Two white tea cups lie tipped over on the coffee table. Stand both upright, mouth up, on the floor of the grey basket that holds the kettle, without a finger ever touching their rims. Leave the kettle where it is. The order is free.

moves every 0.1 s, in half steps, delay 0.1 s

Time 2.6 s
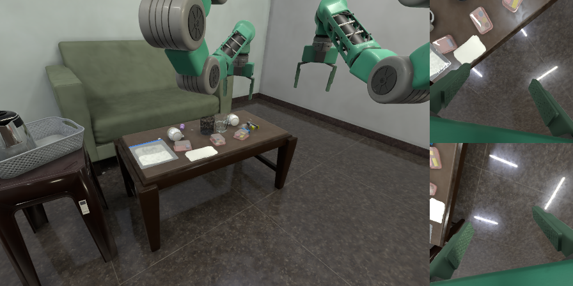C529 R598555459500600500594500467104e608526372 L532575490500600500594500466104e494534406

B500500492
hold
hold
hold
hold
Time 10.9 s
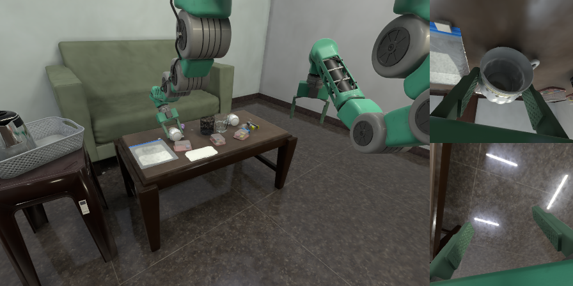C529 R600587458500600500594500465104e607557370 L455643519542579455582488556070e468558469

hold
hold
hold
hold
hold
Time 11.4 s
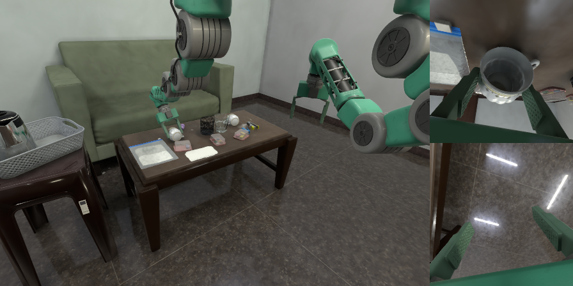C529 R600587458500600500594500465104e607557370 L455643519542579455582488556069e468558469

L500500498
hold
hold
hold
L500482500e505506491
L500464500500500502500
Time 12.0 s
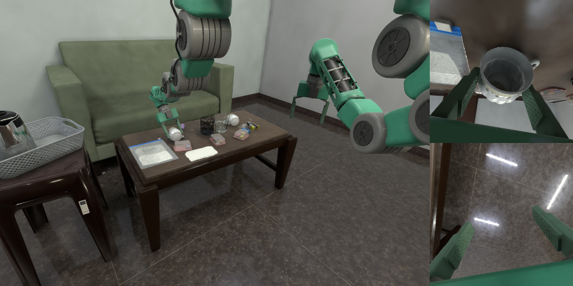C529 R600587458500600500594500465104e607557370 L455643519542579455582488556069e468558469

L496458501505496511500
L490458503507492519500
L474454498510488526500
L454448494512488530500
L435446491514488532500
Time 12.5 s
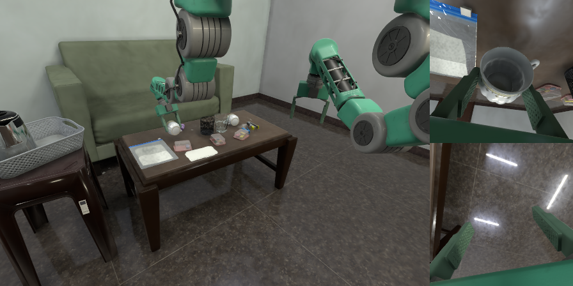C529 R600587458500600500594500465104e607557370 L452633519533586462580495559069e473562460

L419446488516488533500
L407450485516488533500
L402454482516488533500
L396456481518488531500
L392458481520490529500
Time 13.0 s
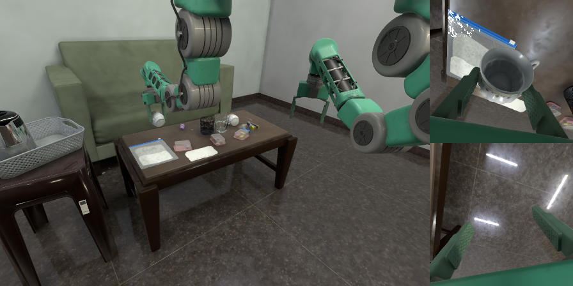C529 R600587458500600500594500465104e607557370 L431619516509597478572509569069e474566449

L390458480518492529500
L390458480518494529500
L391458483518494527500
L394458481518494527500
L392456481520494527500
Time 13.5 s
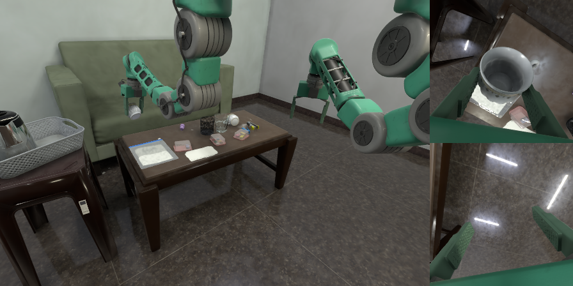C529 R600587458500600500594500465104e607557370 L402608511485599495564514576069e470569444

L392458481521496525500
L392458481521496523500
L392456481521496523500
L392454479521498523500
L394460477519498523500
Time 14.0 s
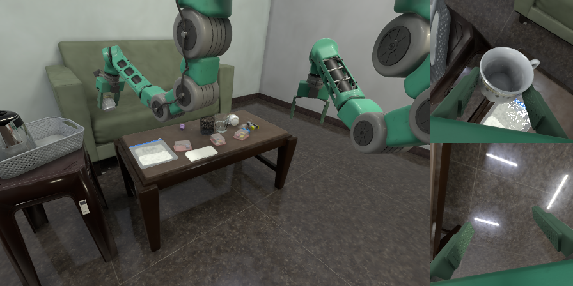C529 R600587458500600500594500465104e607557370 L373597505464593511557512581069e464570440

L393464473521498523500
L393470469521500521500
L395478459521500521500
L398490451521500521500
L407508442521502521500
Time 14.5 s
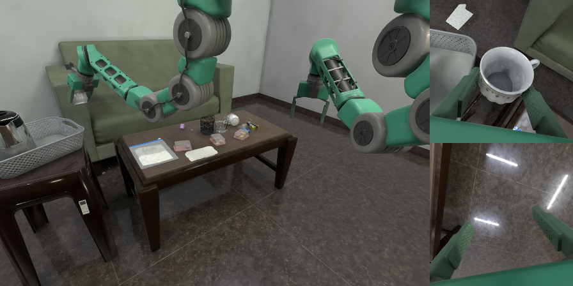C529 R600587458500600500594500465104e607557370 L345588497447580527554508584069e456569435

Re500502500 L418522436521502521500e495508461
L429538431522502519500
L437544430522502519500
L448544440518502517500
L462534454514502514500
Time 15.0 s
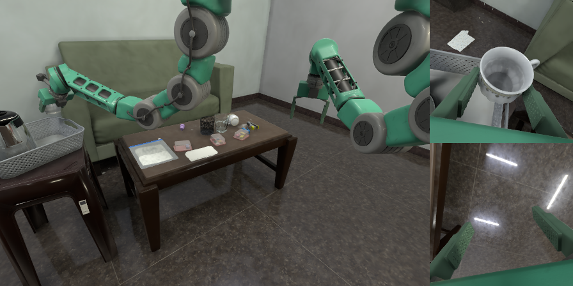C529 R600587458500600500594500465104e607557370 L324594480434563541554503584069e454571426

L479518477509502507500
R500500502
hold
hold
hold
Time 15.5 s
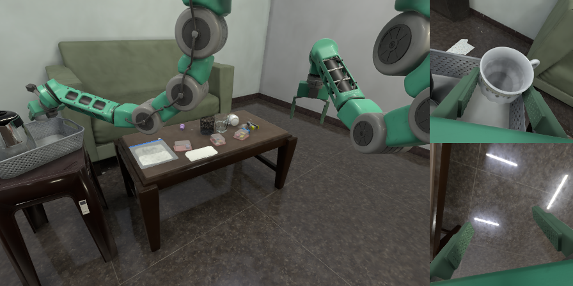C529 R600587458500600500594500465104e607557370 L318598473431556546555500583069e454573422

L500502500
L499510496
L494522485500498500500
L493538481
L496552487502498500500
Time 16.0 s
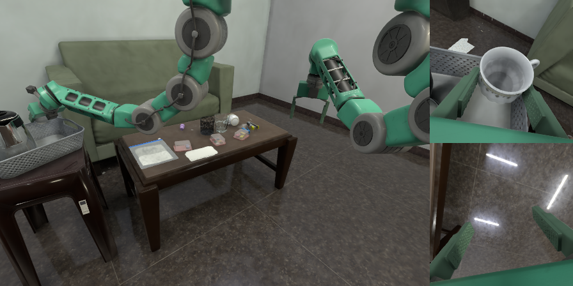C529 R600587458500600500594500465104e607557370 L318601472431556545555500584069e454573422

L499562496502498500500
L500566500
L500560502
L500550500
L500536498
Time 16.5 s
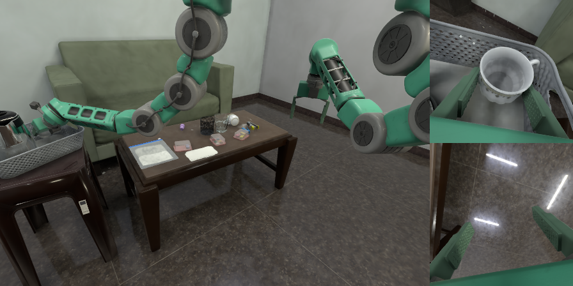C529 R600587458500600500594500465104e607557370 L317616471430556545554500584069e454574422

L500524498
L500516500
L500510502
L500508502
hold
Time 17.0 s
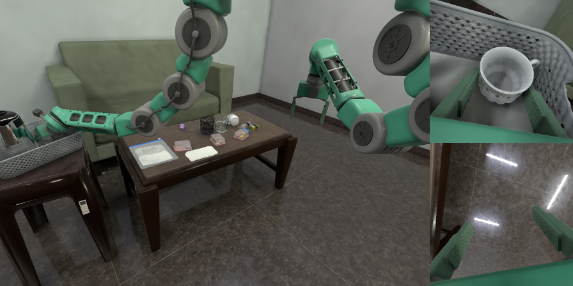C529 R599587458500600500594500465104e607557370 L317622470430556545554500584069e453575422

hold
L504508499
hold
L502500500500500500500
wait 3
L500500500500500500513
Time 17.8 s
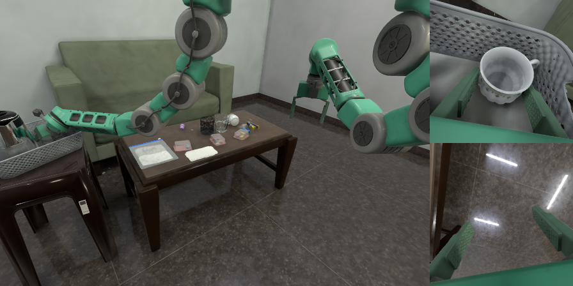C529 R600587458500600500594500465104e607557370 L317622471430555545554500584069e453575422

hold
hold
hold
hold
hold
hold
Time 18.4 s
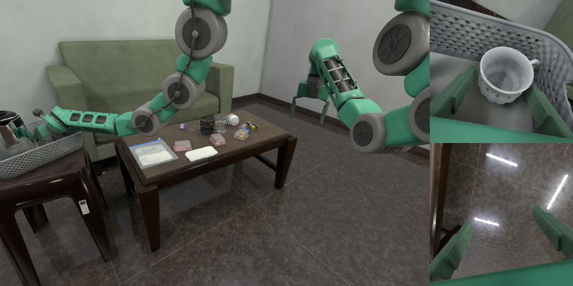C529 R600587458500600500594500465104e607557370 L317622471430555545554500584082e453575422

L502488498
L505468497
L509442493
L513424492
L511436492490506499500
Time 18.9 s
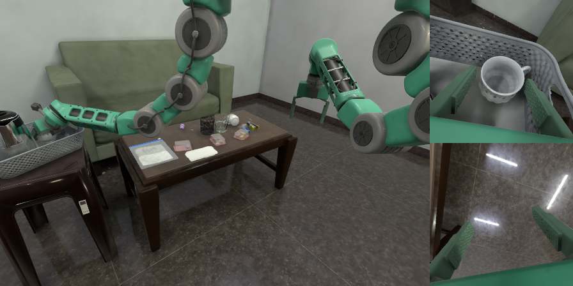C529 R600587458500600500594500465104e607557370 L319614470430555545554500584082e455575421

L509462493478514499500
L507480497470518500500
L507486497468520499500
L507488497468522499500
L507490497468522497500
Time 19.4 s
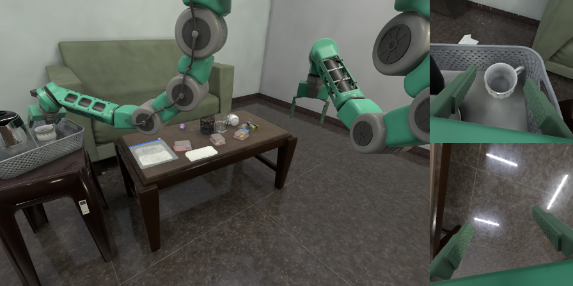C529 R599587458500600500594500465104e607557370 L321605468436565541565518574082e454573422

L507488497468522497500
L508488497470524498500
L510488499470526496500
L510488499470526496500
L508486497472526496500
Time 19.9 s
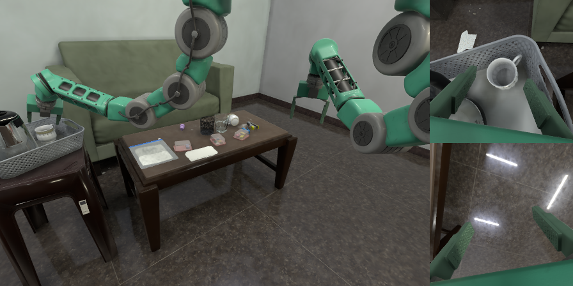C529 R600587458500600500594500465104e607557370 L323602467446577534580534550082e449569424

L508490497472526496500
L508486497474528496500
L510488497474528496500
L510486497474528496500
L512488500475528494500
